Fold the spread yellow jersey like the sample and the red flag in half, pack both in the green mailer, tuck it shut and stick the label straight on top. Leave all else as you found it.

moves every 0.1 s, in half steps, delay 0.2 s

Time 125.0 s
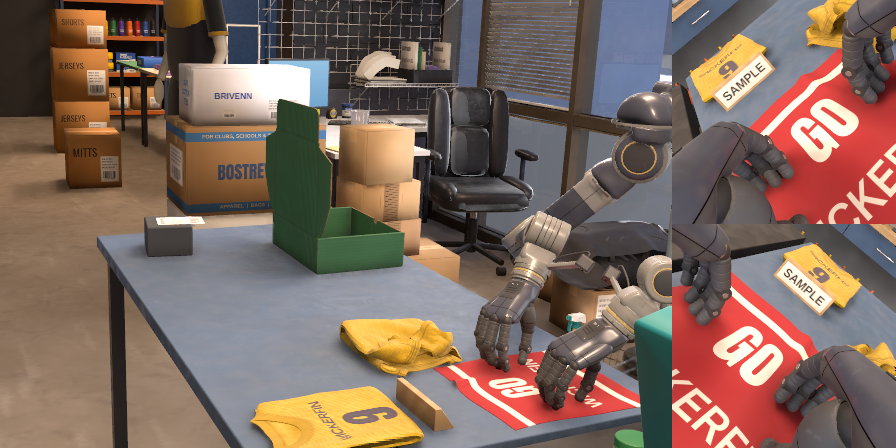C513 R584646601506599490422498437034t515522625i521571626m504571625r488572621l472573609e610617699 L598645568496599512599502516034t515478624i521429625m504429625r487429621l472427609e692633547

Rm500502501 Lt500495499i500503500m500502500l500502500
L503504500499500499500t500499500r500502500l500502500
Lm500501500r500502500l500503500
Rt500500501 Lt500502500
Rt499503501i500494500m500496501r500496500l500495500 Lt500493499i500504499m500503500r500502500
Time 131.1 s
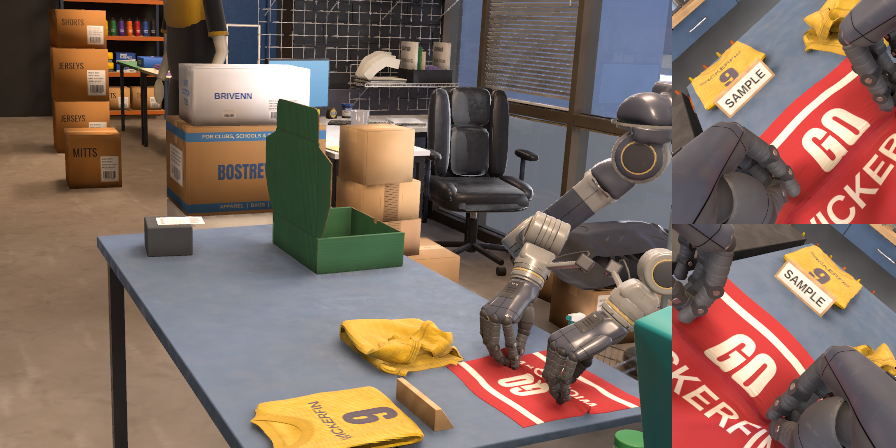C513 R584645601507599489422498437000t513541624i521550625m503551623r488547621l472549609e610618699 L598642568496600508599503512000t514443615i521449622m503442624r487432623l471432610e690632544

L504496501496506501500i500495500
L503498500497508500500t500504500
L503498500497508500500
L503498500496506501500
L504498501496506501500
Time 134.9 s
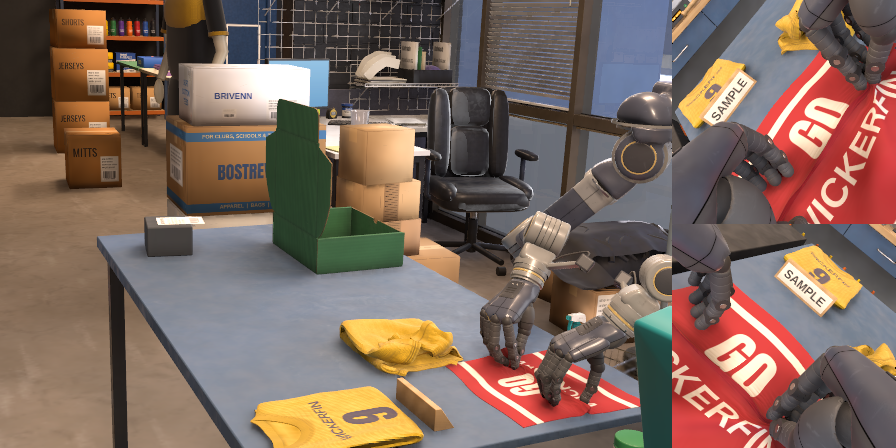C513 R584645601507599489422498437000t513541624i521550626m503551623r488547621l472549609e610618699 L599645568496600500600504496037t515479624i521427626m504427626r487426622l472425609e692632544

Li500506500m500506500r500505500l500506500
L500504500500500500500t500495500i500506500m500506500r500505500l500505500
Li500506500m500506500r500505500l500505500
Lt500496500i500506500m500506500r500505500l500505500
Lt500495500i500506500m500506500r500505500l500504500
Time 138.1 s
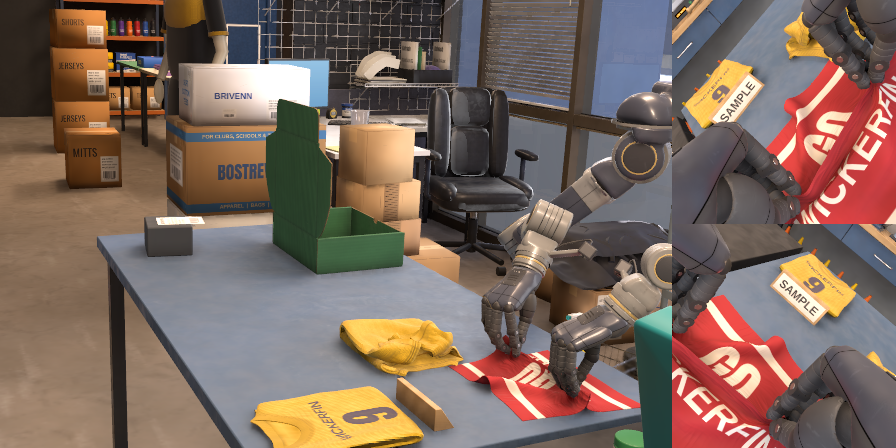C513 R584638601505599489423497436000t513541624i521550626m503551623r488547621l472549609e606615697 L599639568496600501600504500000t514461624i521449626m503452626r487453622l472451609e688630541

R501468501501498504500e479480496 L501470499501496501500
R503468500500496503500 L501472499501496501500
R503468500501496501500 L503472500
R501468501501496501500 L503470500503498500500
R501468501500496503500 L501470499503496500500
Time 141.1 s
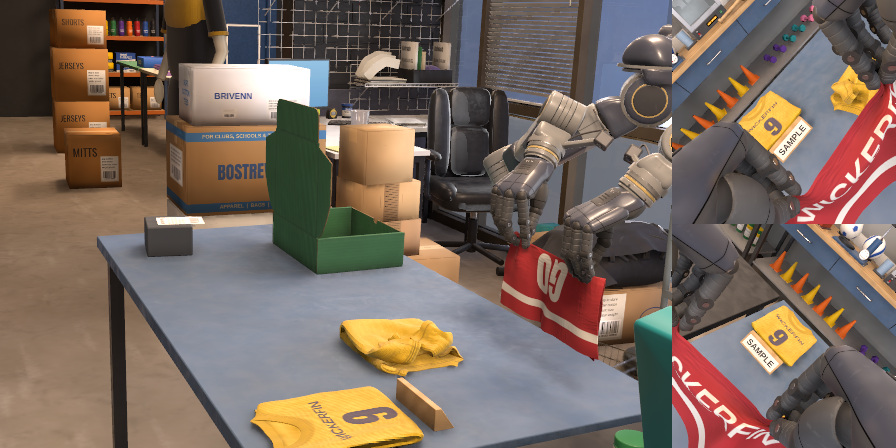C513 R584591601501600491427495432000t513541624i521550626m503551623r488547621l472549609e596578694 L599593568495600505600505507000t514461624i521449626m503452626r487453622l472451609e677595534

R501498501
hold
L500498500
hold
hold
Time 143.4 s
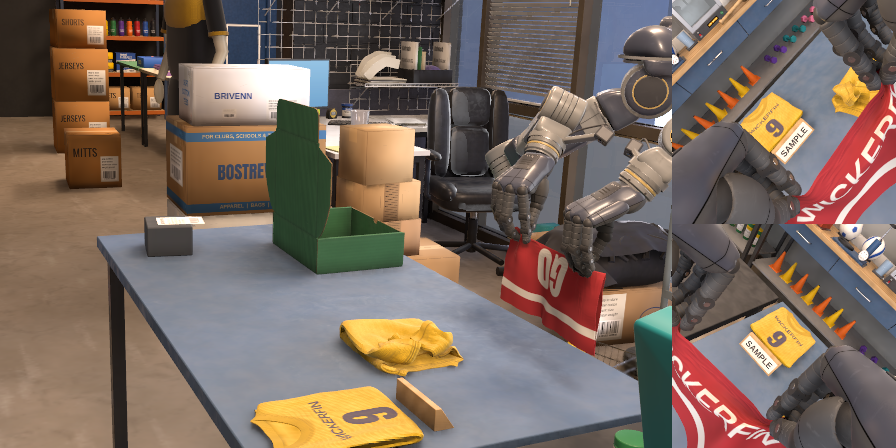C513 R584589601501600491427495432000t513541624i521550626m503551623r488547621l472549609e596574695 L599592568495600505600505507000t514461624i521449626m503452626r487453622l472451609e678592535

B499480500
B499475500
B498471500
B498466500
B497462500
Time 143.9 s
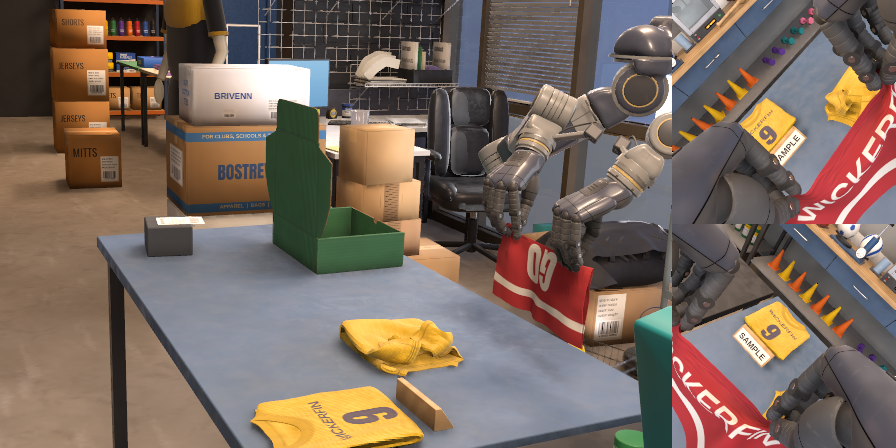C513 R581589609501600492427495432000t513541624i521550626m503551623r488547621l472549609e593574703 L596592576495600505600505507000t514461624i521449626m503452626r487453622l472451609e675592543

B497458501
B497454501
B497449500
B497446500
B497443500
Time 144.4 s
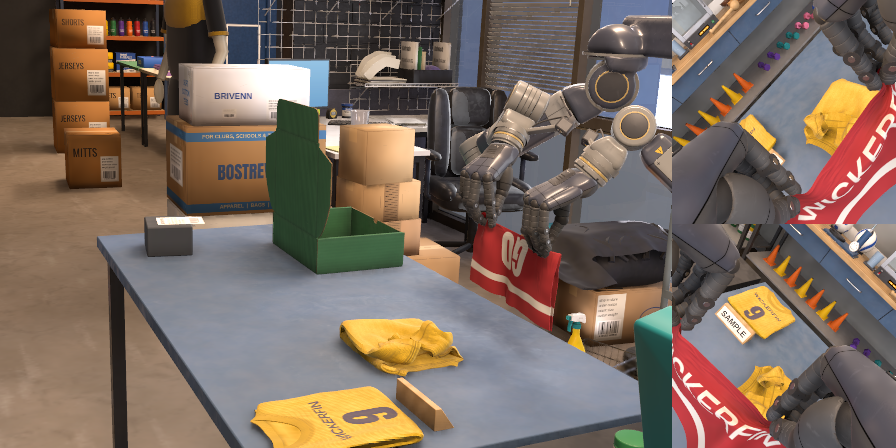C513 R573589630501600492427495432000t513541624i521550626m503551623r488547621l472549609e586574723 L588592596495600505600505507000t514461624i521449626m503452626r487453622l472451609e667592564

B496440500
B496438500
B496436501
B496434501
B496432500
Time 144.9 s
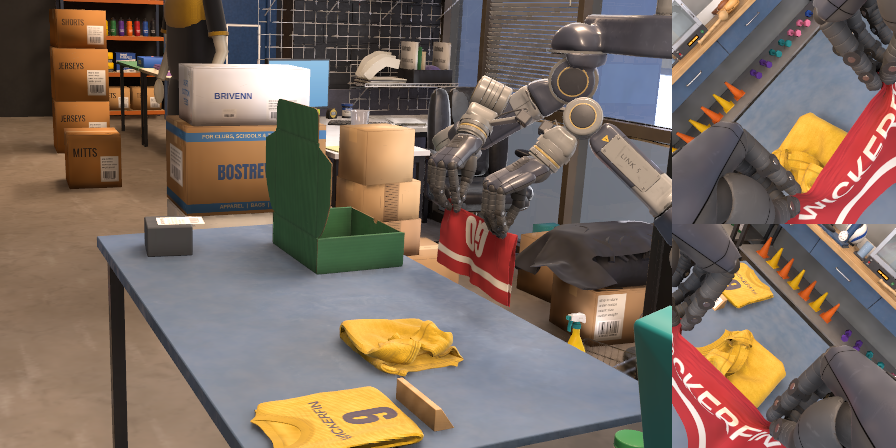C513 R561589660501600491427495432000t513541624i521550626m503551623r488547621l472549609e574574754 L576592627495600505600505507000t514461624i521449626m503452626r487453622l472451609e656592594

B496431500
B496431500
B495430500
B495430500
B496431501
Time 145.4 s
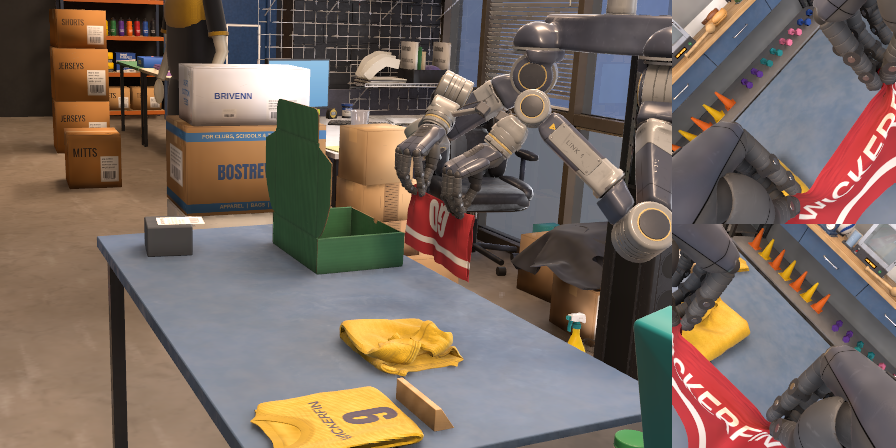C513 R548589696501600491427495432000t513541624i521550626m503551623r488547621l472549609e560574789 L563592662495600505600505507000t514461624i521449626m503452626r487453622l472451609e642592629

B496431501
B496432500
B496434500
B496436500
B496438501
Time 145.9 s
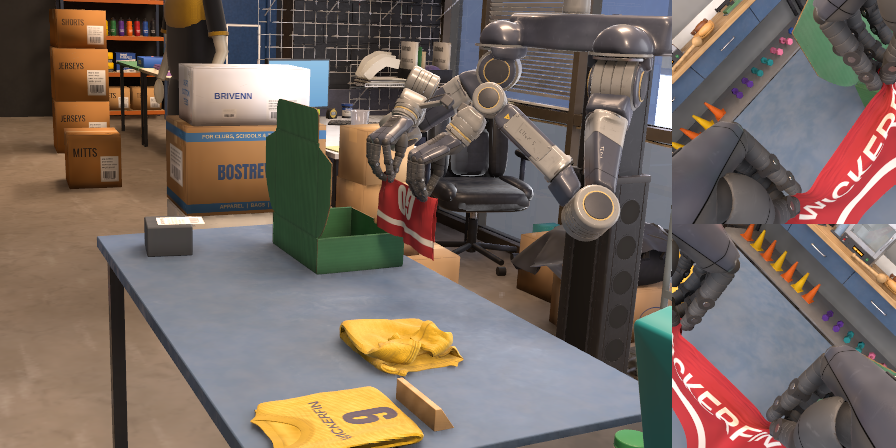C513 R534589732501600491427495432000t513541624i521550626m503551623r488547621l472549609e546574825 L549592699495600504600505507000t514461624i521449626m503452626r487453622l472451609e628592666

B497441501
B497444500
B496447500
B497450500
B497453500
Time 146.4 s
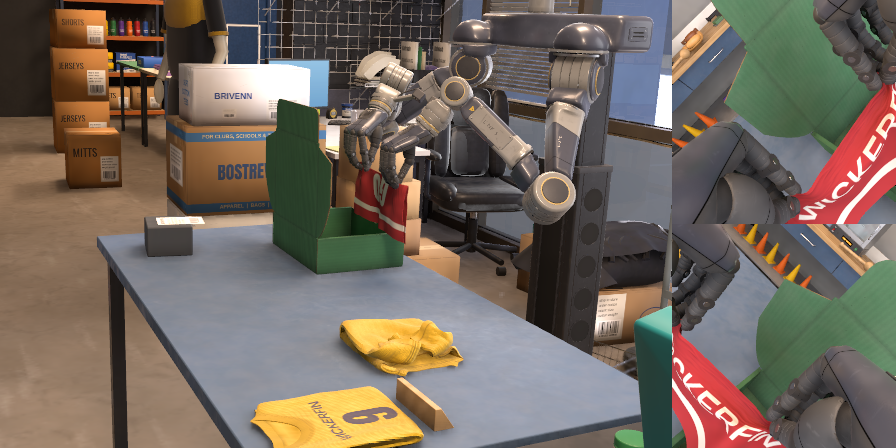C513 R520589767501600491427495432000t513541624i521550626m503551623r488547621l472549609e532574862 L535592733495600504600505507000t514461624i521449626m503452626r487453622l472451609e614592703

B497458500
B497462500
B498467500
B499471500
B499476500
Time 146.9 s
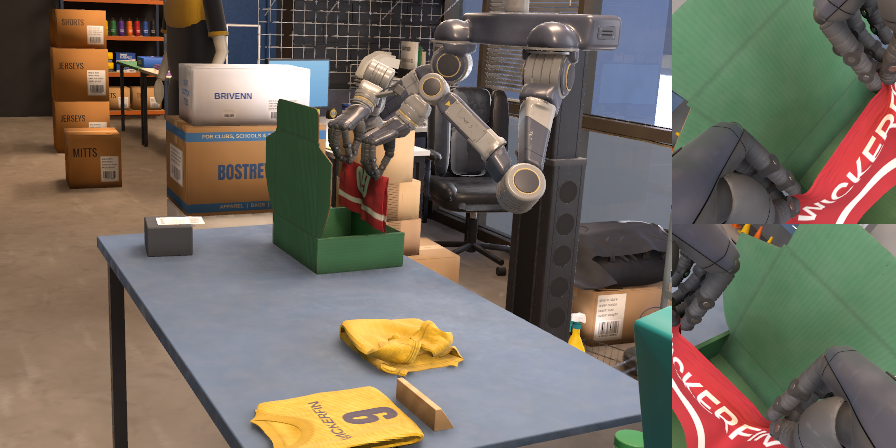C513 R512589788501600491427495432000t513541624i521550626m503551623r488547621l472549609e525574880 L528592754495600504600505507000t514461624i521449626m503452626r487453622l472451609e607592721

B499481501
B499486501
B499491500
B499496500
hold
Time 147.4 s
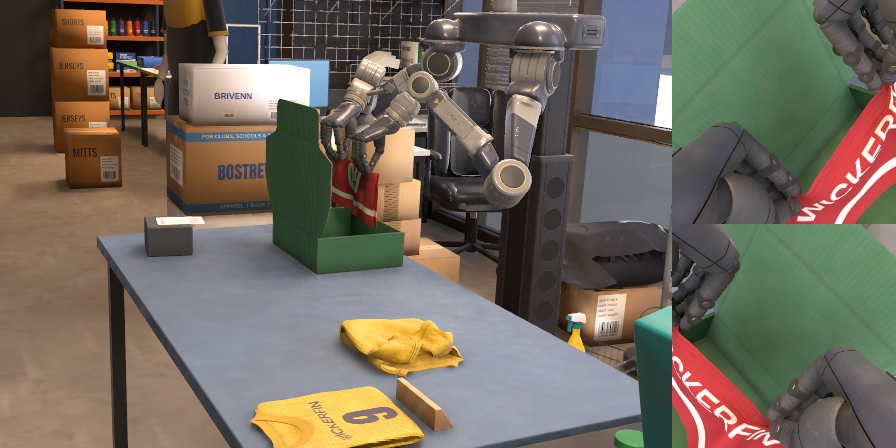C513 R508589799501600491427495432000t513541624i521550626m503551623r488547621l472549609e520574893 L523592766495600504600505507000t514461624i521449626m503452626r487453622l472451609e602592733

hold
hold
hold
hold
hold
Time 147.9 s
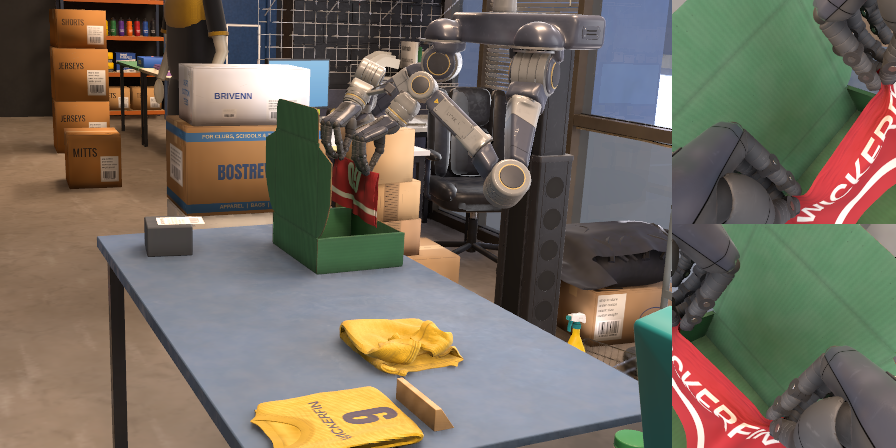C513 R508589799501600491427495432000t513541624i521550626m503551623r488547621l472549609e520574893 L523592766495600505600505507000t514461624i521449626m503452626r487453622l472451609e602592734

hold
hold
hold
hold
hold
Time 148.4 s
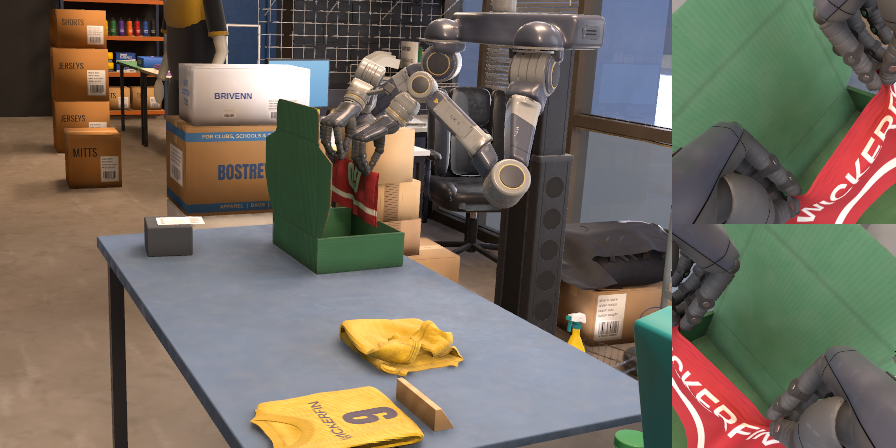C513 R508589800501600491427495432000t513541624i521550626m503551623r488547621l472549609e520574893 L523592766495600505600505507000t514461624i521449626m503452626r487453622l472451609e602592734

hold
hold
R501504499 L501504499
R500510497 L500508497
R500516497 L500514497
R499520496501498501500 L499520496
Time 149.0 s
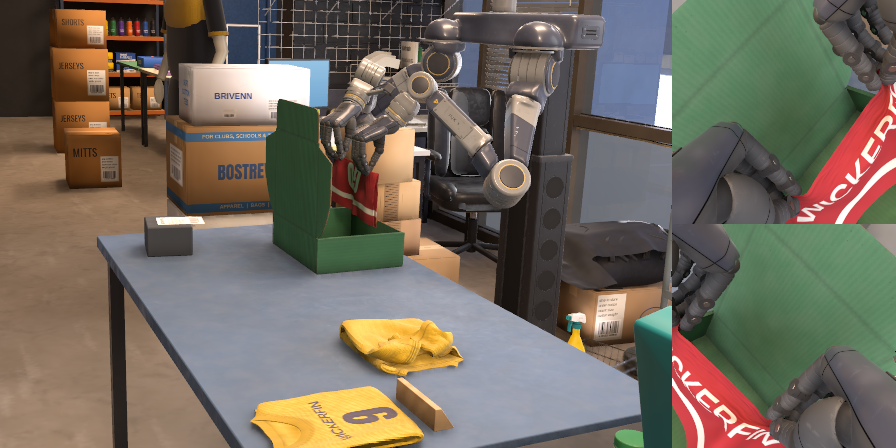C513 R508590799501600491427495432000t513541624i521550626m503551623r488547621l472549609e520575893 L523593766495600504600505507000t514461624i521449626m503452626r487453622l472451609e603592734

R499526496 L499526493501502501500
R500532494 L499530493
R499532496501500501500 L501530496
R499532499 L500530497
R500532500 L500532497
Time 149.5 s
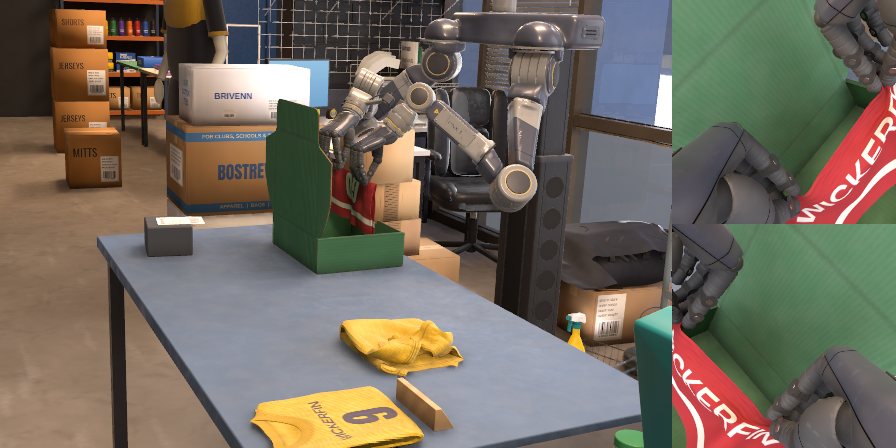C513 R507598798501600492428495431000t513541624i521550626m503551623r488547621l472549609e523579893 L522600765495600505600505507000t514461624i521449626m503452626r487453622l472451609e609597738

R501534501500498500500e514510511 L503532500
R501534501e513508513 L501532501
R501534501 L500532500
R501534501499498501500 L503532500
R500532500 L503530500e517508514
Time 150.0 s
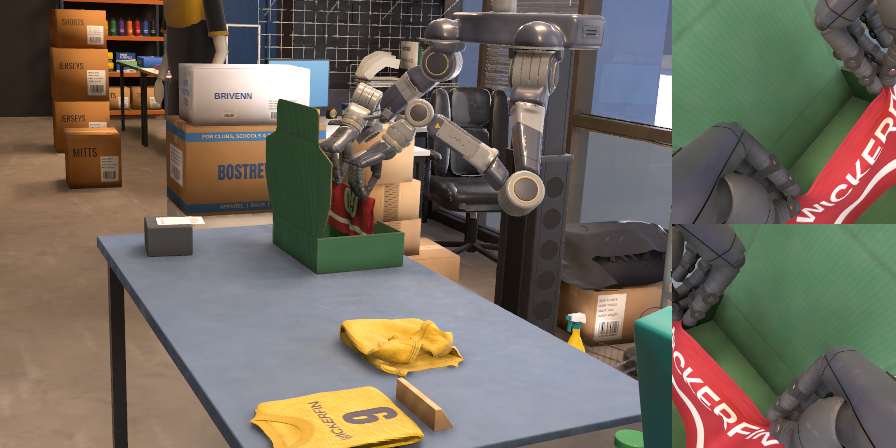C513 R507607798500600493429495430000t513541624i521550626m503551623r488547621l472549609e527582895 L522609764495600505600505506000t514461624i521449626m503452626r487453622l472451609e614600744

R500530500 L500530500499502501500
R496530499500500503500 L500528497
R491530497499500504500 L497528497500500503500
R489528494 L493528496
R484526493497500503500 L490526493499500504500
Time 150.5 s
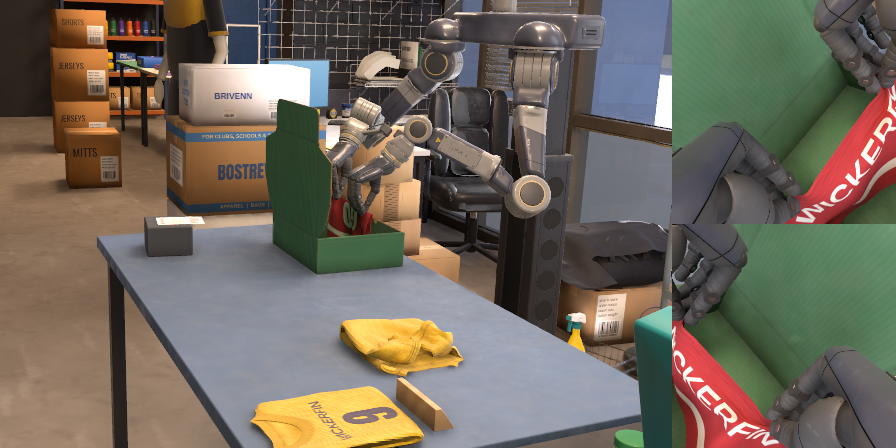C513 R505616797499600492430494429000t513541624i521550626m503551623r488547621l472549609e532586897 L521617764494600505600506506000t514461624i521449626m503452626r487453622l472451609e619603749

R480526492497500506500e501502499 L486526492500500506500
R480526492 L483526492500500506500
R480526492499500504500 L482526490
R480526492496500504500 L482524490499498504500
R480526492497500503500 L484524490500498506500
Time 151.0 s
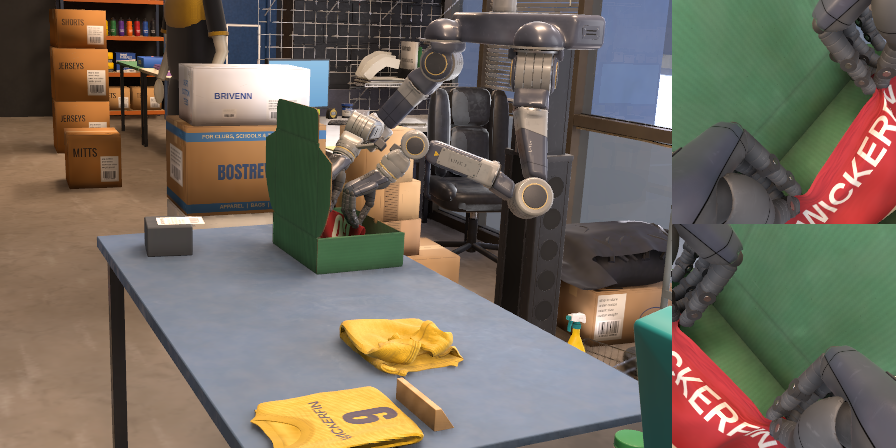C513 R501624795496599490430491429000t513541624i521550626m503551623r488547621l472549609e533587896 L517625762490599505599509506000t514461624i521449626m503452626r487453622l472451609e620604751

R480524492499502504500 L486524492500500506500
R482524493497502506500 L483522492499500504500
R482524493497500506500 L483522492499500504500
R480524492497500506500 L482522490499500504500
R480524492496500504500 L482522490499500504500
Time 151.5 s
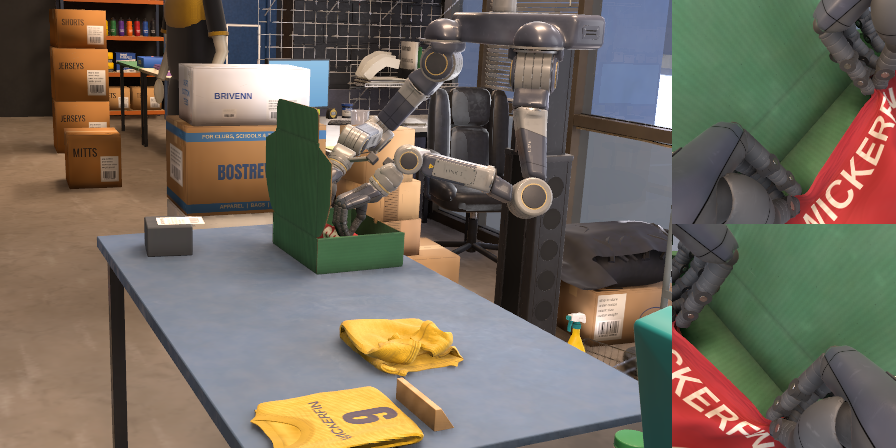C513 R495631792492599488430486430000t513541624i521550626m503551623r488547621l472549609e534589894 L512632760487599504599513506000t514461624i521449626m503452626r487453622l472451609e620604751

R480524492496500504500 L483522492499500504500
R482524493497500506500 L483522492499500504500
R483524494497500506500 L484522490499500504500
R486522494496500504500e499502493 L489520492499500504500
R487520496 L490518493499500504500
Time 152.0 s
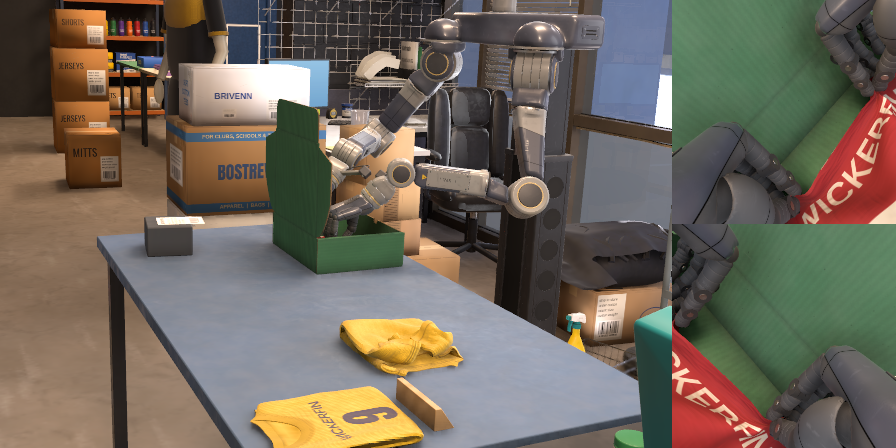C513 R489638790488598485431481430000t513541624i521550626m503551623r488547621l472549609e535590891 L506639757484599503598516506000t514461624i521449626m503452625r487453622l472451609e618603750

R490514499497502503500 L493514496
R494508500 L497508497
R499504501 L500502497e497496489
hold
hold
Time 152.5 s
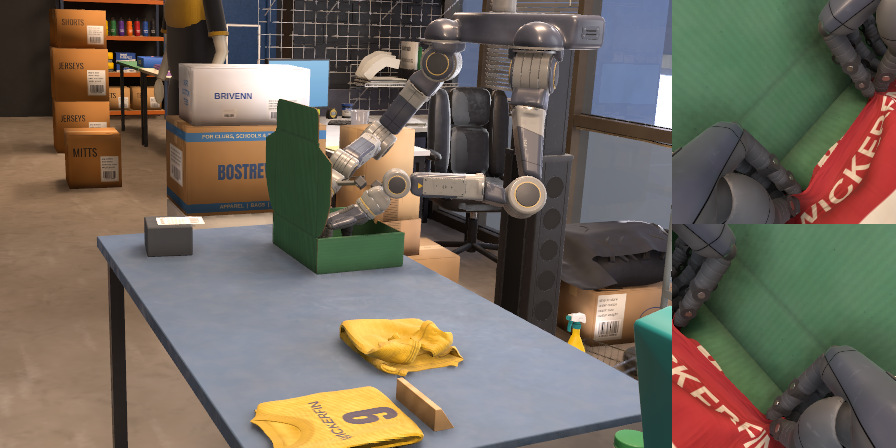C513 R485643788486597483431478431000t513541624i521550626m503551623r488547621l472549609e536592890 L503643756481598502598519506000t514461624i521449626m503452625r487453622l472451609e616603748

hold
R500498503t506533482i497480490m502494497r499501500l500501501 Lt505466481i497522489m502509494r500499500l500499501
Rt504517492i499493496m501502500r499508501l498507501 Lt503482492i499507497m501499498r500492501l499493501
Rt502495499i499511500m501512501r500514501l499516501 Lt501503499i499491499m500488500r499484501l499483501
R501496501t501485501i499516501m500514502r500515500l500519500 Lt500513500i499485499m500485500r500483501l500482500
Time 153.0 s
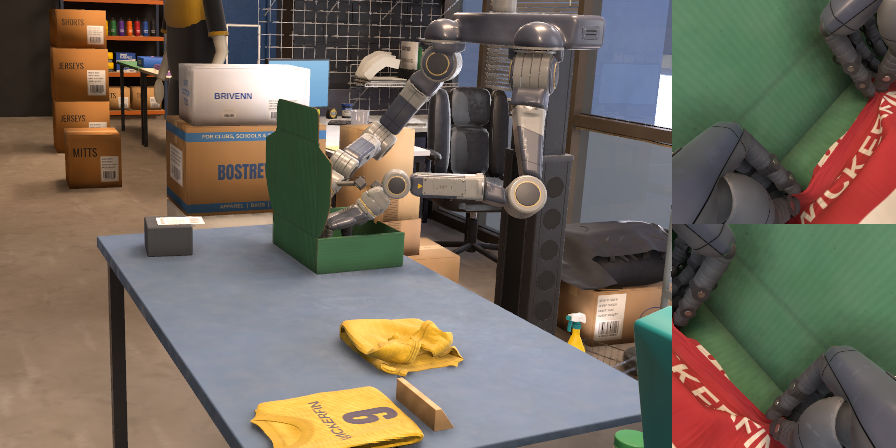C513 R485643788486597483431478431000t514541624i522550626m504551623r487548621l472550609e536592890 L503643756481598502598519506000t515461624i522449626m504452625r487453622l472450609e616603748

Rt502481502i499517500m500515502r501510499l501512500 L503496500t500516501i499485499m500485500r501490499
R506494500500498500500t501486502i500511500m500508501r500508500l501507499 L501494501m500489500r501493499l501494499
R506492500t500495500i500503499m500503500l501503499 L503492503t500505501i500496500m500495500
R504492501501500499500t500501500m500499500 L503492503
R503492503t500501500m500499500l501501500 L501492501500500497500t500499500i500501500l501499500
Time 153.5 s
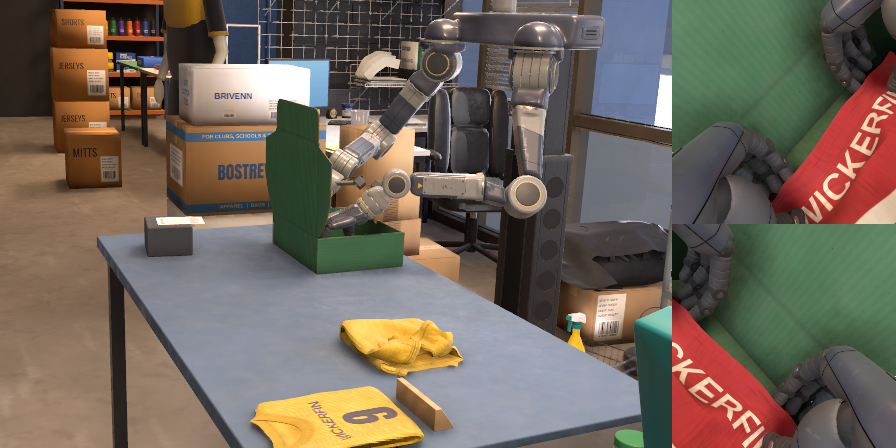C513 R485643788486597483431478431027t515526624i521568626m504568626r488564621l471568610e535591890 L503643755481598502598519506025t515473624i521432625m504434625r488435622l472431610e616602748

R504492501 L501492501
R504492501 L503490500
R504490501 L504490501
R504488501503498500500 L504488501
R504484501 L504486501
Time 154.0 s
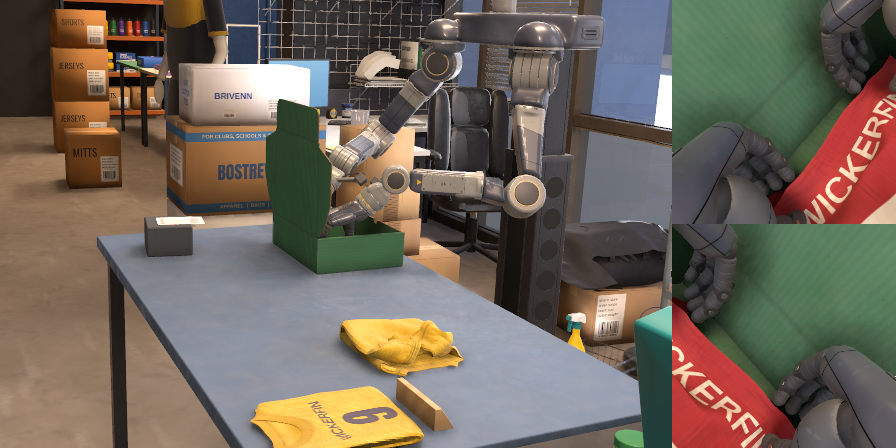C513 R486641789486598484431479431027t515526624i521568625m504568625r487567622l473570609e535591891 L503641756482598502598517506027t515474624i521432625m504432625r488433622l473430609e616602747

R504480501503500497500 L504480501500500497500
R504474501 L504474501
R507470501503500497500 L506470503500500497500
R509466503503500497500 L507466504500500497500
R509462503503500497500e480482503 L507464504500500497500
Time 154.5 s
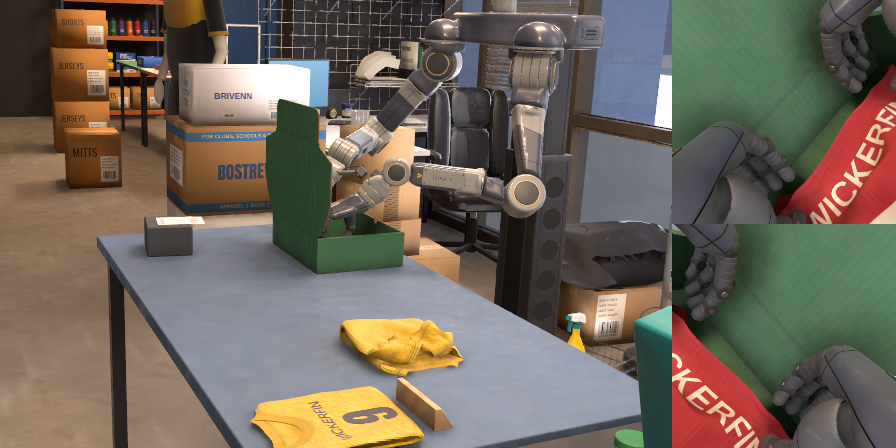C513 R487635789488598486431482430027t515526624i521568625m504568625r487567622l473570609e532588891 L504635756484599502599516506027t515474624i521432625m504432625r488433622l473430609e615601746

R510462504503502497500e480480503 L509462506500502497500
R513460507503504497500 L511460506500504497500
R516458510503504497500 L513460504499504496500
R520454514504504496500 L518458504499504496500
R523450517506506497500 L521454507499504496500e493488479
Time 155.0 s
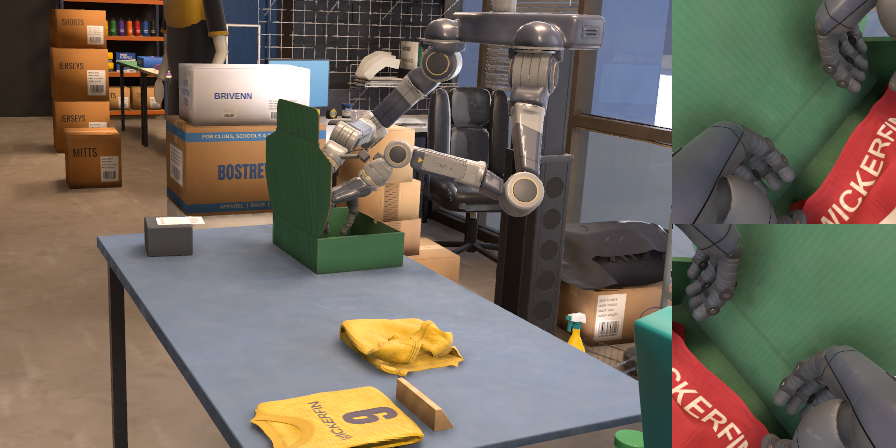C513 R489626790490599489429485431027t515526624i521568625m504568625r487567622l473570609e529585892 L506626757486599502599513505027t515474624i521432625m504432625r488433622l473430609e613600743

R527448521504506499500 L525452506499504496500e491488477
R530446524503506497500 L527450507499504496500e491488480
R533442527504506496500 L530448507497504497500e491488480
R534440528506506497500 L531448508497504497500
R530452524504504499500 L527456507499502496500
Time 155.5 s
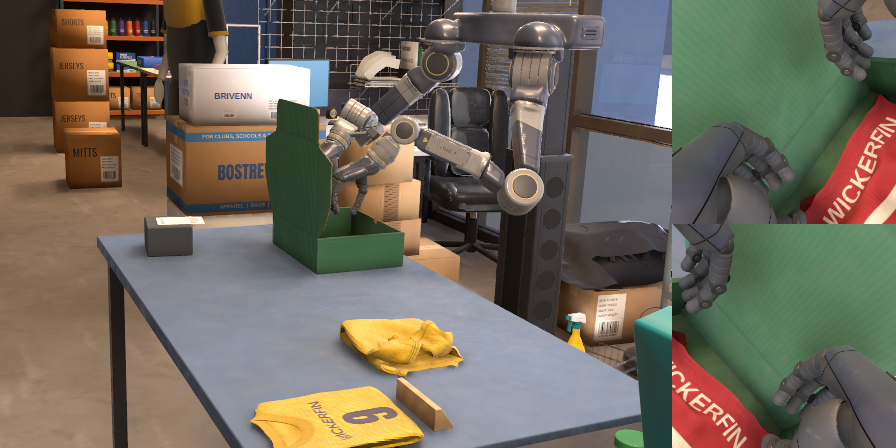C513 R495612795492599492425489434027t515526624i521568625m504568625r487567622l473570609e527582893 L512614758490600501600510501027t515474624i521432625m504432625r488433622l473430609e611597738

R521464515503502497500 L518468504
R511482508 L511484503500502497500
L504494501
R501500501 L501498501500500500500
hold
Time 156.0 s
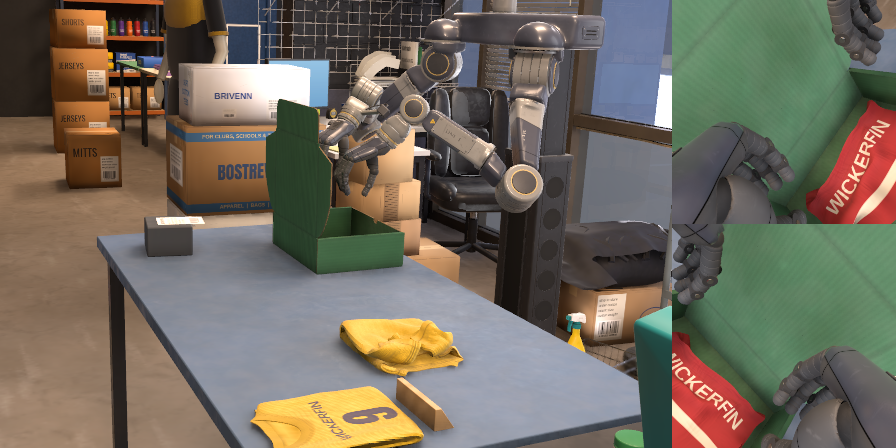C513 R502601801495600495423493437027t515526624i521568625m504568625r487567622l473570609e524580894 L518604759493600500600507499027t515474624i521432625m504432625r488433622l473430609e610595735

hold
hold
B500505500
B500514500
B500524500
B500534500
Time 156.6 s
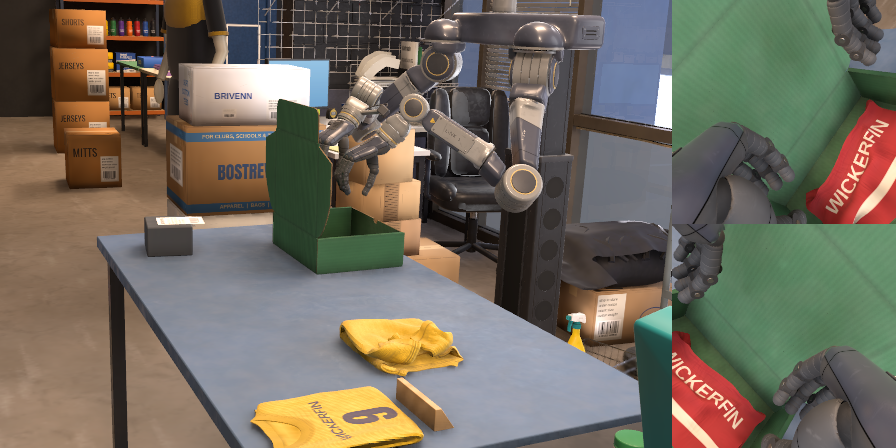C513 R502601800495600495423493436027t515526624i521568625m504568625r487567622l473570609e524580893 L518604759493600500600507499027t515474624i521432625m504432625r488433622l473430609e610595734

R507498493501500501500 B500542500
B500549500
B500555501
B500559501
B500562500
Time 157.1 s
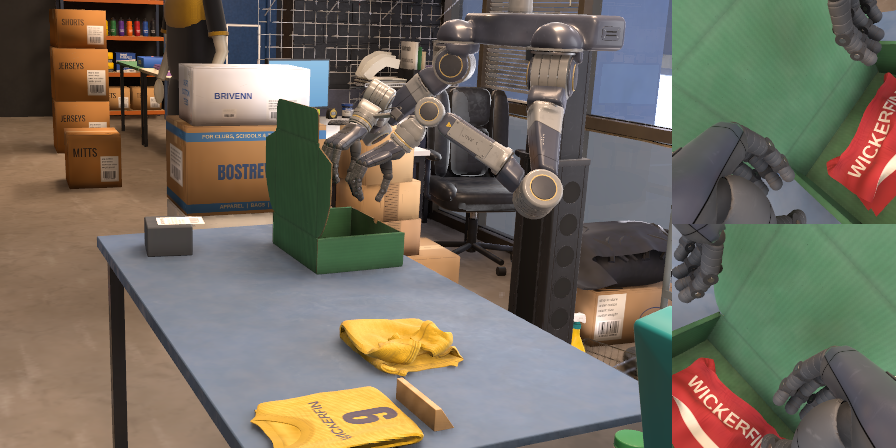C513 R512601779494600496423493436027t515526624i521568625m504568625r487567622l473570609e535580869 L528604738493600500600507499027t515474624i521432625m504432625r488433622l473430609e621595710

B500565500
B500565500
R503498497 B500564501
B500561501
B500556500
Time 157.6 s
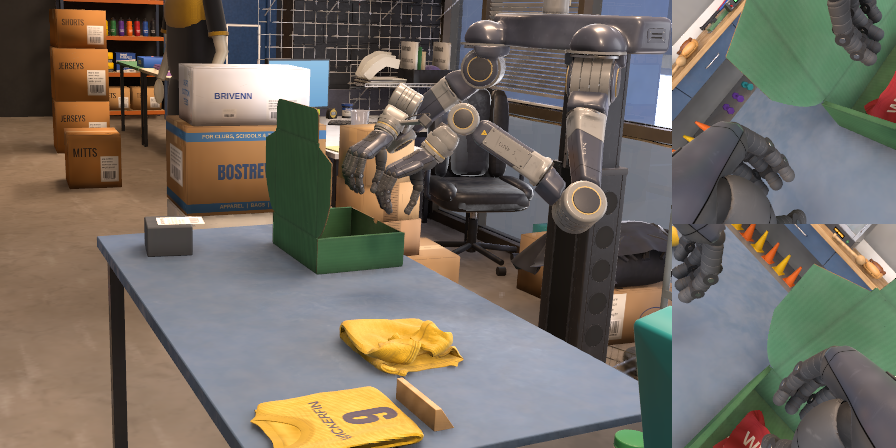C513 R525601750494600496423493436027t515526624i521568625m504568625r487567622l473570609e548580843 L541604709493600500600507499027t515474624i521432625m504432625r488433622l473430609e633595684

B500551500
B500544500
B500536500
B500528500
B500519500
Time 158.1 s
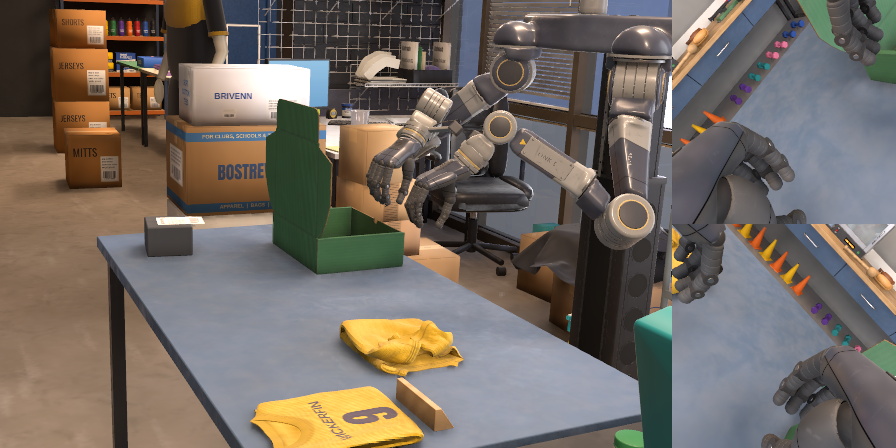C513 R538601722494600496423493436027t515526624i521568625m504568625r487567622l473570609e560580815 L554604681493600500600507499027t515474624i521432625m504432625r488433622l473430609e646595657

B500509500
B503505500
B510511500
B519522500
B527532500
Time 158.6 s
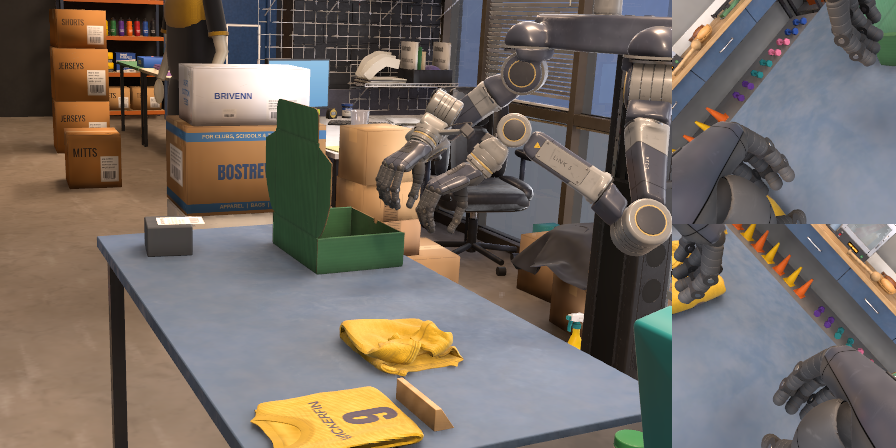C513 R542601713494600496423493436027t515526624i521568625m504568625r487567622l473570609e563580805 L558603672493600500600507499027t515474624i521432625m504432625r488433622l473430609e649595646

B533540500
B537544500
B539546500
B538544499
B534540499
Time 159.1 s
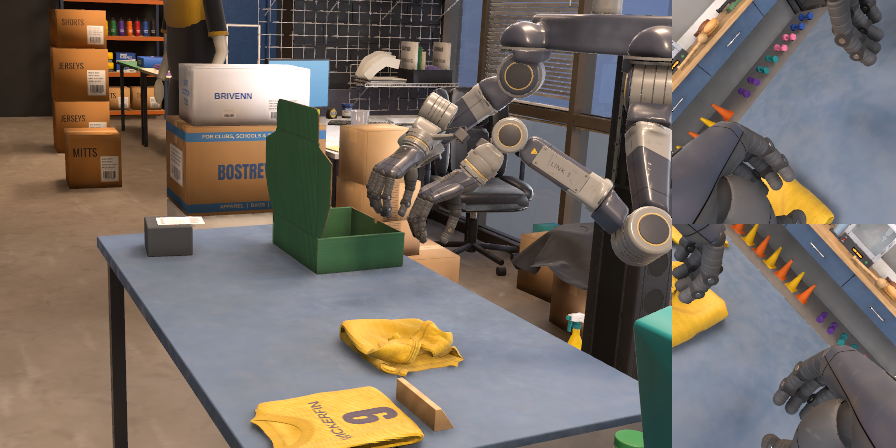C513 R535601690494600496423493436027t515526624i521568625m504568625r487567622l473570609e557579783 L551604649493600500600507499027t515474624i521432625m504432625r488433622l473430609e643595625

B529534500
B523527500
B514517500
B505506500
hold
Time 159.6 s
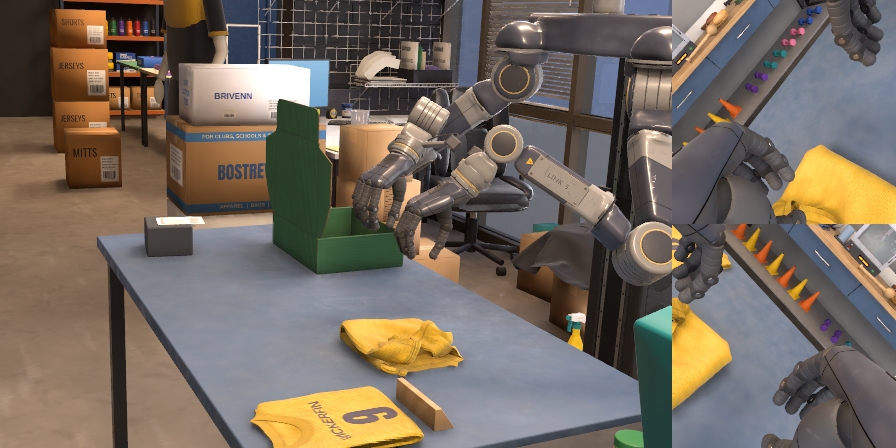C513 R527601662494600496423493436027t515526624i521568625m504568625r487567622l473570609e550580756 L543604621493600500600507499027t515474624i521432625m504432625r488433622l473430609e635595597

hold
hold
hold
hold
hold
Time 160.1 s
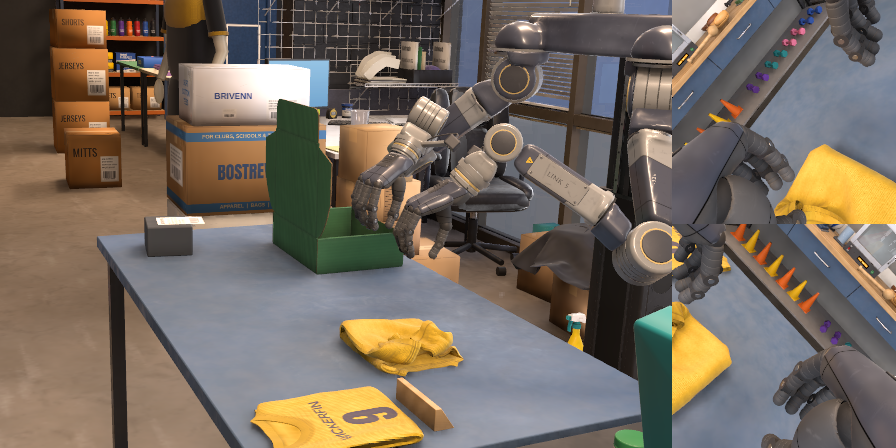C513 R528601664494600495423493436027t515526624i521568625m504568625r487567622l473570609e550580756 L544603623493600500600507499027t515474624i521432625m504432625r488433622l473430609e635595597

hold
hold
hold
R504502499500494500500t500496500i500504500m500504500r500505500l500504500 L494502497500506500500t500505500i500495500m500495500r500495500l500495500
R507508496500486500500t500491500i500509500m500510500r500510500l500510500 L487506493500512500500t500510500i500490500m500490500r500490500l500490500
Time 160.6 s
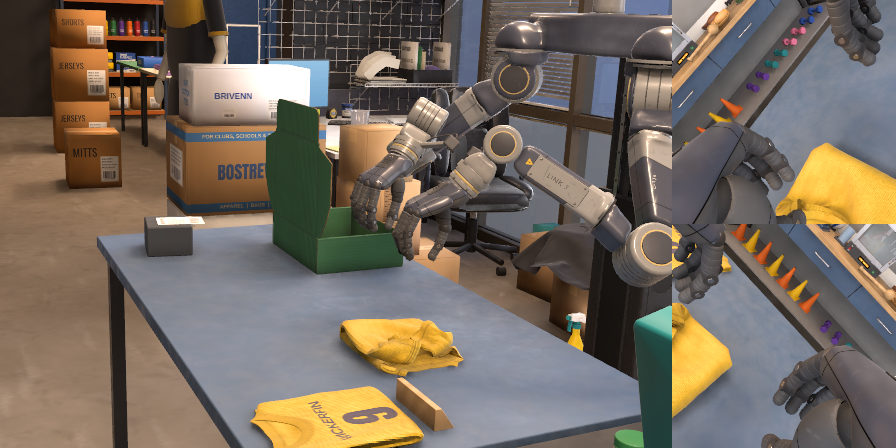C513 R527601662494600496423493436027t515526624i521568625m504568625r487567622l473570609e549580756 L543604621493600500600507499027t515474624i521432625m504432625r488433622l473430609e635595597

R510514496500476500500t500491500i500509500l500509500 L480510492500520500500i500491500m500491500
R513516496500470500500 L473512490499528499500
R516518493501466499500 L470514490499530499500
R513518490501466499500 L472514492500530500500
R511518489500466500500 L475516494500528500500
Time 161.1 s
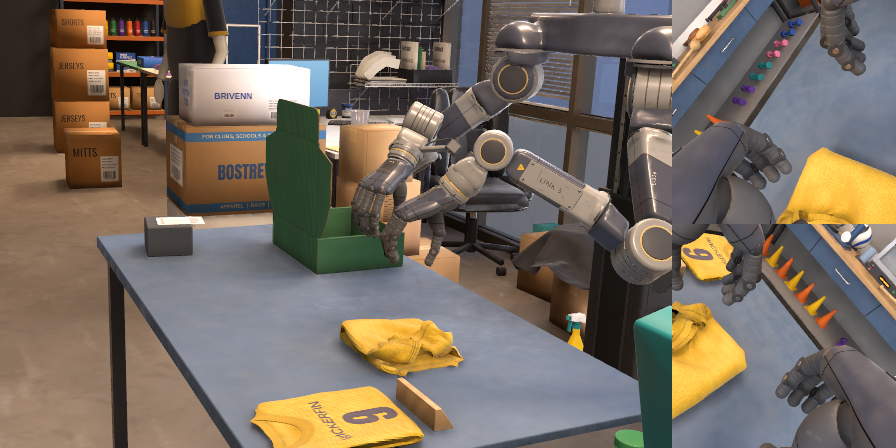C513 R530605661496600495437494422045t515517624i521577625m504577626r487577622l473579609e551579760 L538606619494600500598506481046t515483624i521423625m504423625r488423622l473420609e632591592

R514520489500466500500e492484509 L477516494500528500500
R514522489501468499500 L477516497500530500500
R513522487501468499500 L479518499499530499500
R513520484500466500500 L479520499500528500500
R511520483500466500500 L482520502500528500500
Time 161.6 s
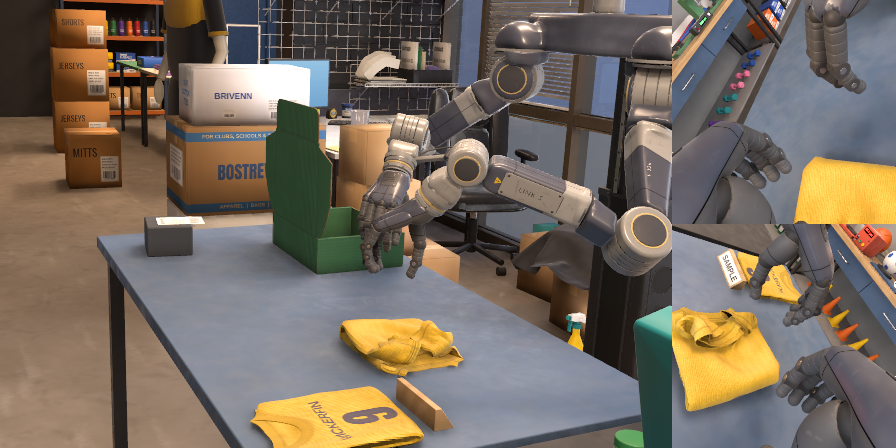C513 R532610658498600496463495407046t515516624i521577625m504577626r487577622l473580609e549576761 L531611618496600502590505457046t515484624i521423625m504423625r488423622l473420609e627587589

R513522482500466500500 L484520504500530500500
R513524482501466501500 L484520504499530499500
R511524480501466501500 L486520509499530499500
R511524480500466500500 L486520511500530500500
R511524477500466500500e483492466 L485524516500528500500e463480506
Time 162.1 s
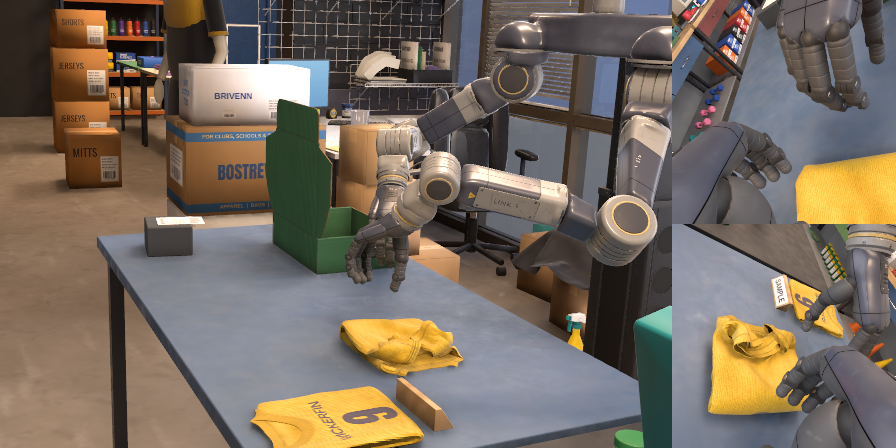C513 R536617653500600497498497400046t515516624i521577625m504577626r487577622l473580609e545573756 L525617619498600502572503431046t515484624i521423625m504423625r488423622l473420609e617581589

R513526476501466501500 L485526521497528500500
R514526474501468501500 L485526524497530500500
R511526474500468500500 L485524527500528500500
R510520479500474500500 L489518523500522500500
R508514486500482500500 L494514517499516501500
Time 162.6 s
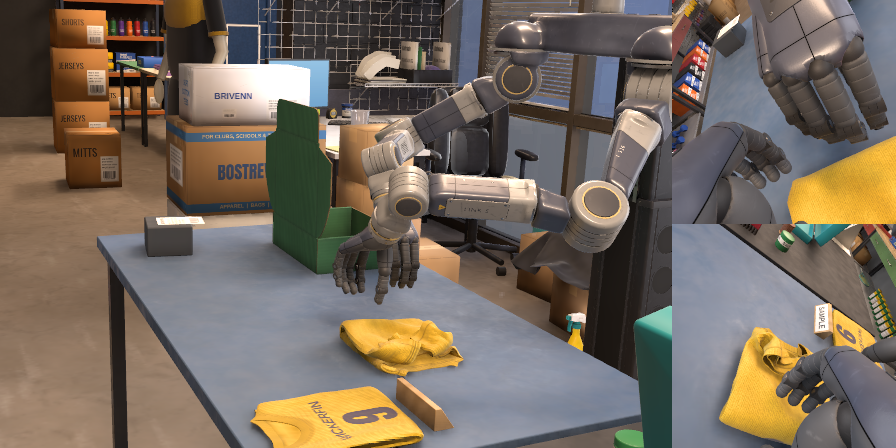C513 R538624646500600498527498404046t515516624i521577625m504577626r487577622l473580609e542572748 L521624623499600502552502415046t515484624i521423625m504423625r488423622l473420609e608578591

R506506494
L503500503
L501498501500500500500
hold
hold
